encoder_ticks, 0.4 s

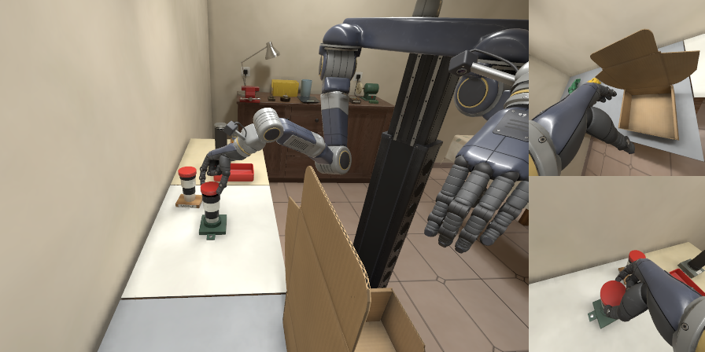R joints -48 28 46 98 -50 -82 76, 542 -219 945, 42 10 -90, 23 -97 -1, 35, tips 15 12 124, 16 78 126, 6 45 63, -10 43 56, -22 42 51. L joints 68 75 -52 109 66 -98 26, 464 323 1145, 0 0 -100, -100 0 0, 96, tips 15 12 123, 21 -106 124, 4 -106 125, -13 -107 122, -28 -104 102. Torso joints 627. Base. Camera 846 393 1342, -56 -68 -47, -79 61 5
1499,2364,2575,3166,1482,1116,2912,35,15,12,124,16,78,126,6,45,63,-10,43,56,-22,42,51,2824,2900,1458,3291,2802,932,2342,96,15,12,123,21,-106,124,4,-106,125,-13,-107,122,-28,-104,102,627,0,0,2048

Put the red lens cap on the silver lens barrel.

1497,2355,2577,3158,1486,1126,2923,20,16,25,123,17,67,124,6,45,63,-10,43,56,-21,41,51,2824,2900,1458,3291,2802,932,2342,96,15,12,123,21,-106,124,4,-106,125,-13,-107,122,-28,-104,102,627,0,0,2048
